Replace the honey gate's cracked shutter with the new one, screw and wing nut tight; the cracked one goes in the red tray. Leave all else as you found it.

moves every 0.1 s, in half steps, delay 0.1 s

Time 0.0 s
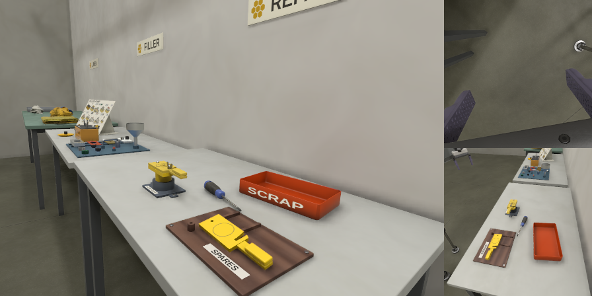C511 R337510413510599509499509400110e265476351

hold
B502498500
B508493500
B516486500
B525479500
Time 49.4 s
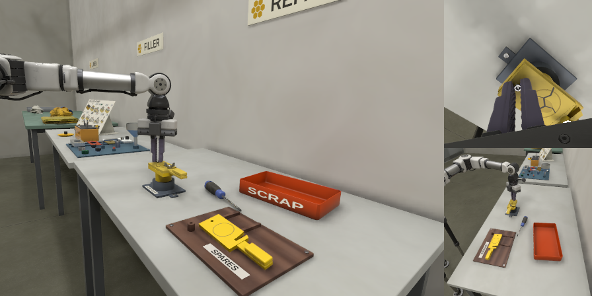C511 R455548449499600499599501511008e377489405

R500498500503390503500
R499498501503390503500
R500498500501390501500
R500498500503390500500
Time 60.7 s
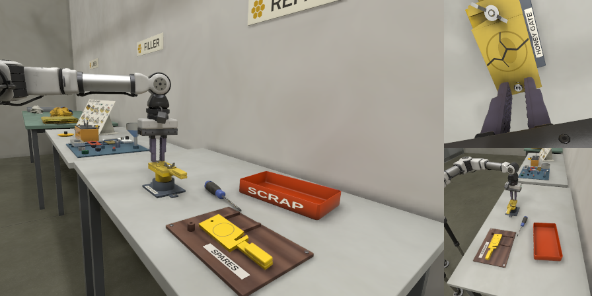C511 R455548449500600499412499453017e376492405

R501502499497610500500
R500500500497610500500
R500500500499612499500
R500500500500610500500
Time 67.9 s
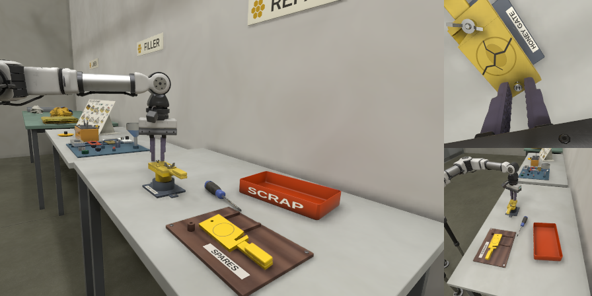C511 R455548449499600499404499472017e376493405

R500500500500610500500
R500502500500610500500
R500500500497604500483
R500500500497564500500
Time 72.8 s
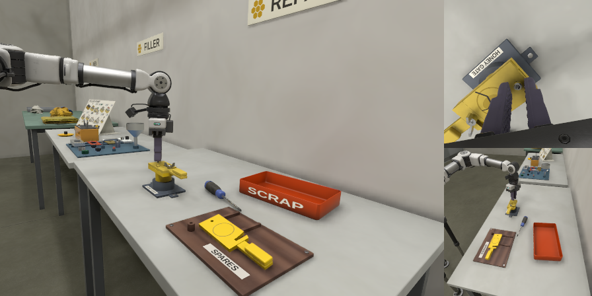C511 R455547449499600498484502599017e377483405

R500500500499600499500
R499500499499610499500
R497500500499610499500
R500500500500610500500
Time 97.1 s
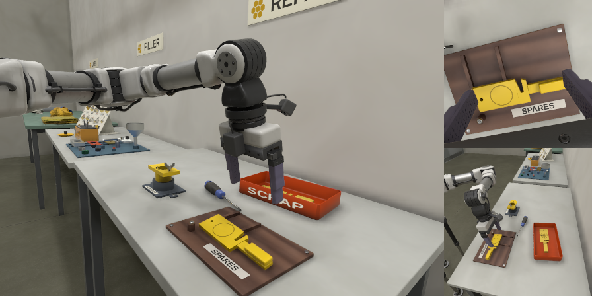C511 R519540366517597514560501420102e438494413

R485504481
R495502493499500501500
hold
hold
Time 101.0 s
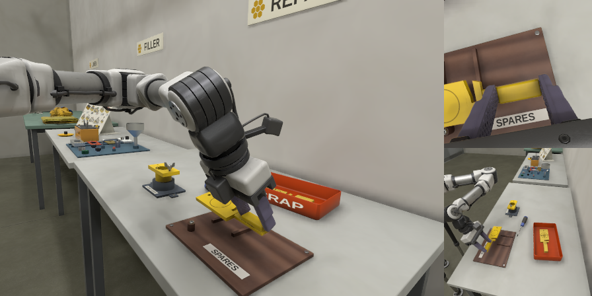C511 R520546356541585533560502420049e444493412

R437456567495498506500
R431478577496500504500
R427494582496500504500
R425500581496498504500
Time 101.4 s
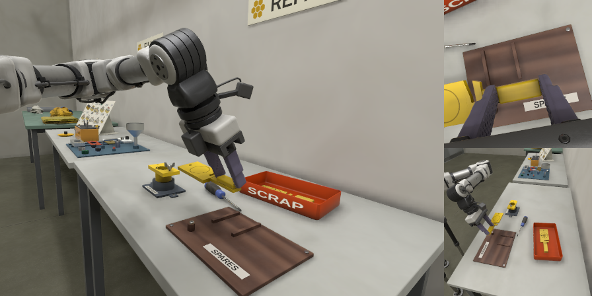C511 R507535370537588530560501420049e420490415

R425502581496498504500
R425502581496500504500
R425502581496500504500
R425500581496498504500
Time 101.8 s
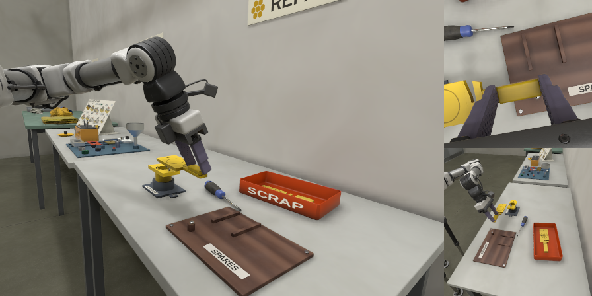C511 R491535388535590527561500420049e389495411

R426502579496498504500
R429510576497500506500e424526453
R437520570497500506500
R453524552
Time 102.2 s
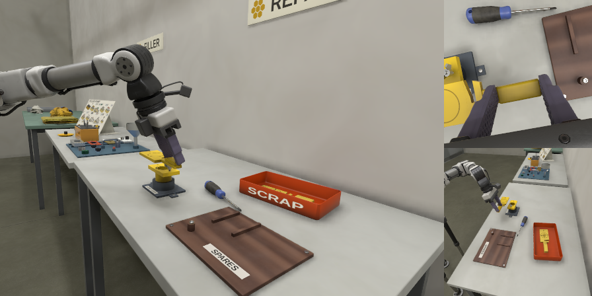C511 R475536405532592524561500421049e368500400

R468522533499498501500
R484512515
R496504504
hold
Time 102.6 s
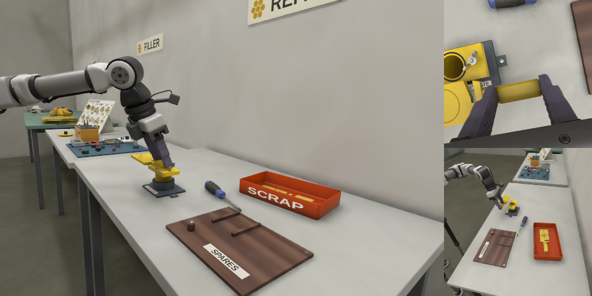C511 R467540414531592523562499421049e361504395

hold
hold
R503512503499500501500
R506526505497500500500
R507528507
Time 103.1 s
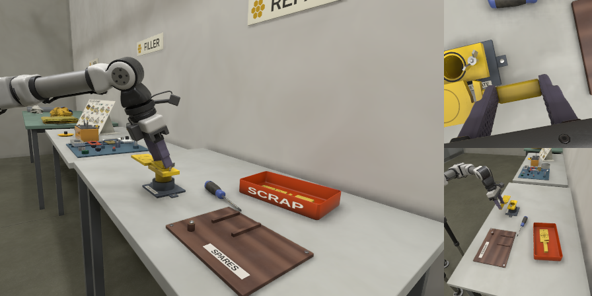C511 R468541414530593523562500421049e361504395

R506524505499500499500
R504518504
R504514504
R510508507
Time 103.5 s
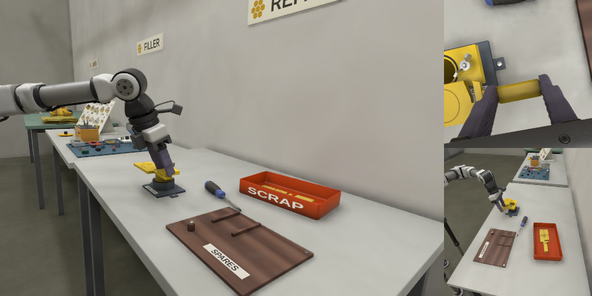C511 R469547415531593522562498421049e362507395

R515504511
R516502512
R516502512
R516502512
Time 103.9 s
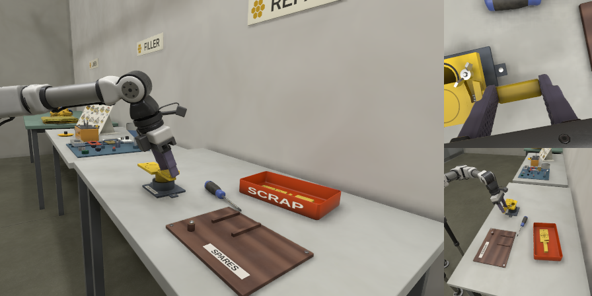C511 R472547417530593523562499421049e365507397

R516502512
R518502513
R518502513
R515500511
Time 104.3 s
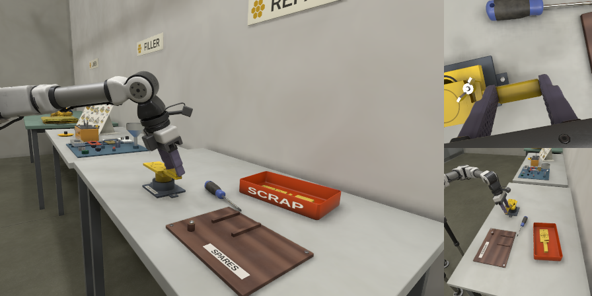C511 R475547419530593522562499421049e368507400

R513500509
hold
R504500504499502499500
hold
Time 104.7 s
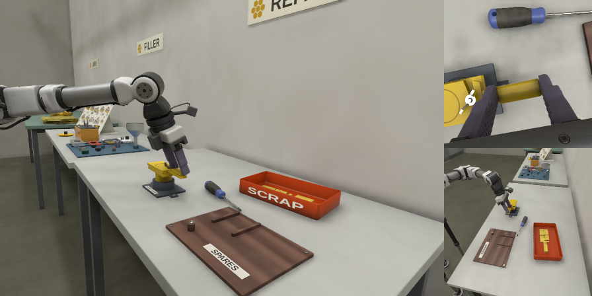C511 R478547422530593522562499422049e370506401

hold
R501500499499500499515
hold
hold
hold
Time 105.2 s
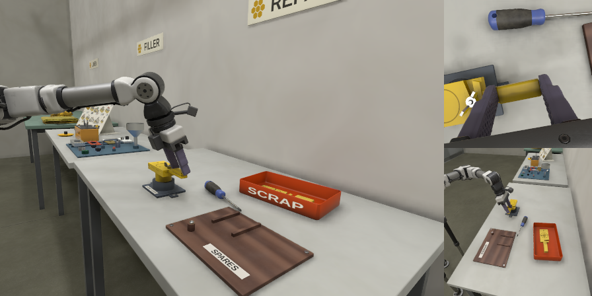C511 R478547422531592522562498421049e370506401

hold
hold
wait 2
R500482500
R500466497499500501460
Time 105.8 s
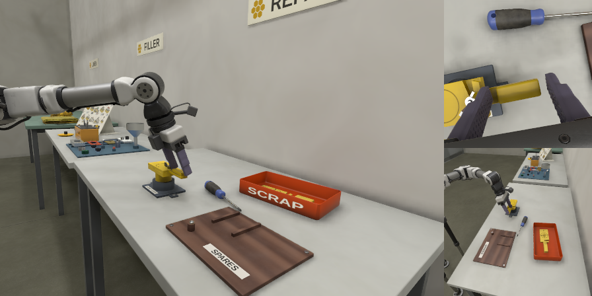C511 R478547422531592522562498421064e370507401

R505466483496494502460
R511474464492484503460
R517486445486478504500
R519494434483472507500
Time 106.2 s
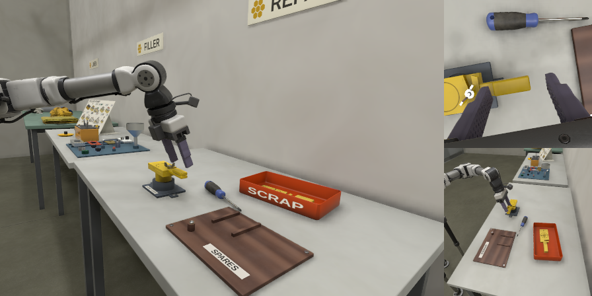C511 R479541418529594520566496425064e373502403

R520500429483470507465
R522502428485470508500
R522502428485470508500
R520504429485470508500
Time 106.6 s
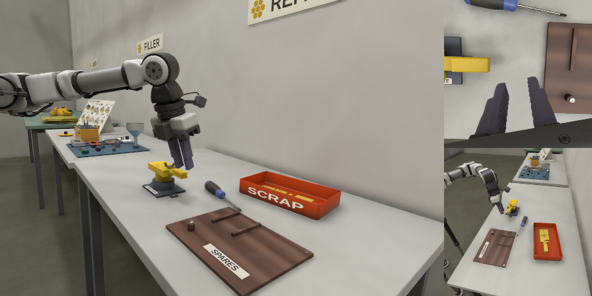C511 R483540403520597514581492442024e383499409

R519508434486470509500
R518516438486470509500
R515526444488470511500
R513536450488468511500
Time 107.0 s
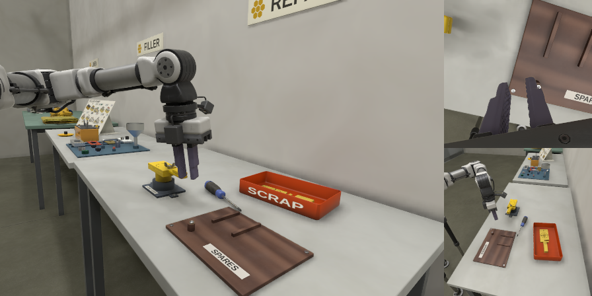C511 R487542388511599507593493463020e396496413

R511546461491470510500e540526509
R508552470492472509500e533530505
R505544480493478507500
R502530486496486504500
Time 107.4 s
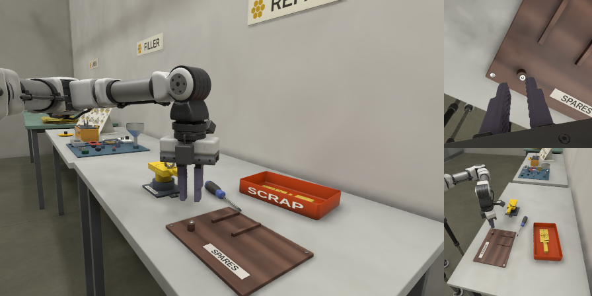C511 R489552379502600501599498485020e406501415

R501516493497494503500
hold
R500500500
hold
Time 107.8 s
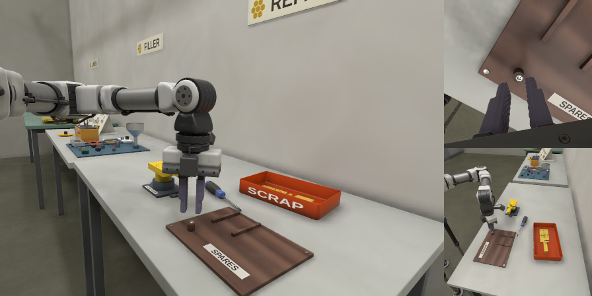C511 R490556377499600499600501492020e408502415

hold
R500512500500500500494
R503524500
R503524500
R501520501501500499500
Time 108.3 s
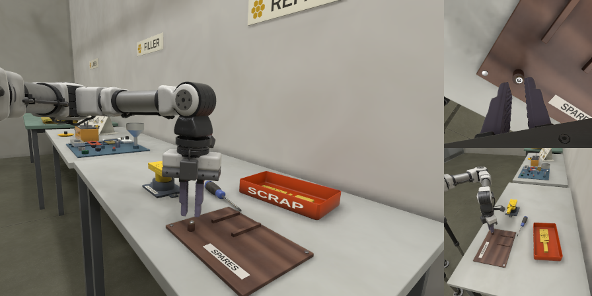C511 R490558377499600499600501491014e408504415

R501516501
R500512500
R500506500
hold
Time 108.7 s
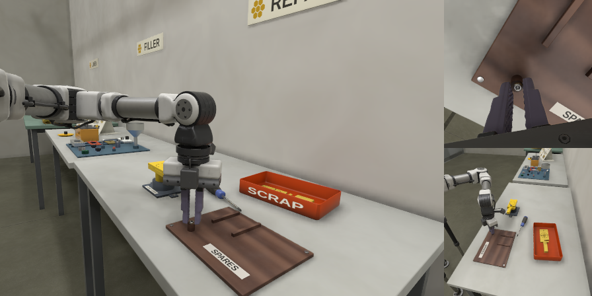C511 R490562377500600499600500491014e408505415

R500500500500500500486
hold
hold
hold
hold
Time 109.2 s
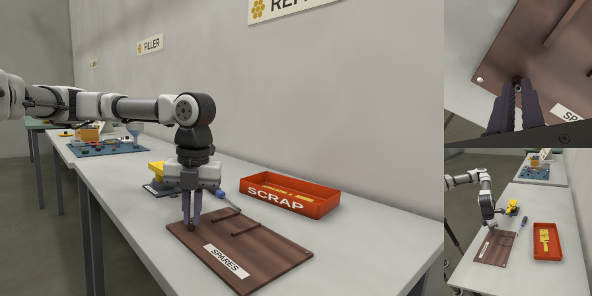C511 R490562377500600499600500491009e408505415

hold
R500482500
R499462501500496500500
R495442512500482500500
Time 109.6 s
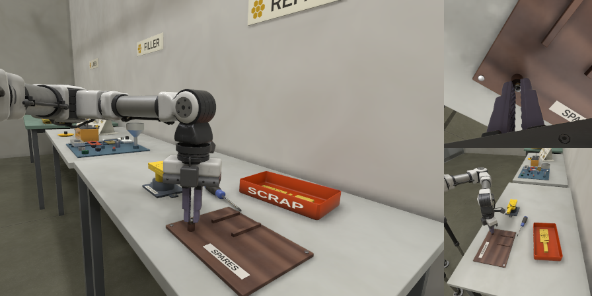C511 R490560377500600499600500492008e408505415

R488428522500466500500
R481420536500452500500
R473422551500442500500
R466442568500440500500e441440485
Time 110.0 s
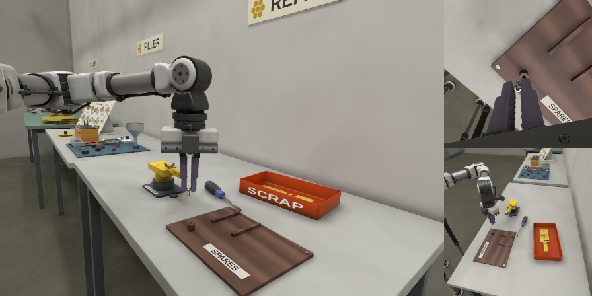C511 R487544383500600499598500521008e404497414

R459464582500440503500e437444481
R457482590501442501500
R454494593500444500500
R451500593500446500500
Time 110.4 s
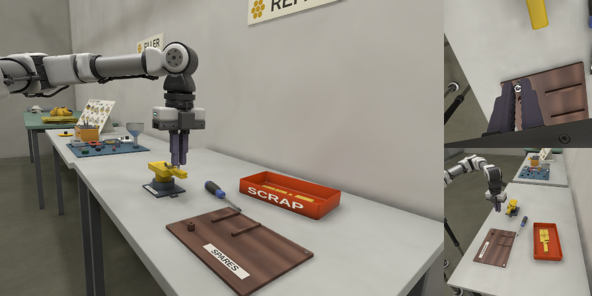C511 R478537402500600499579501561008e390487411

R453502592501446501500
R455502592501446501500
R454500593501446501500e471500487
R453502592501446501500e477504490
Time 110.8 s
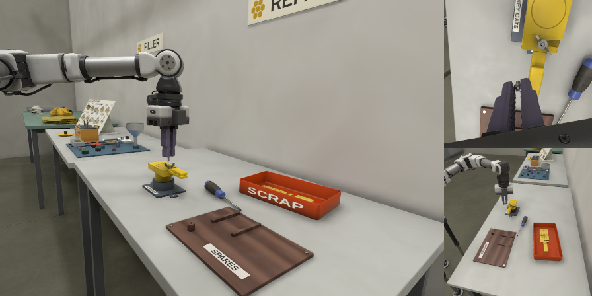C511 R468537422500600499547501588008e381486407

R454506590503446500500
R458516586503448500500
R460522577501452501500
R471522560501464501500
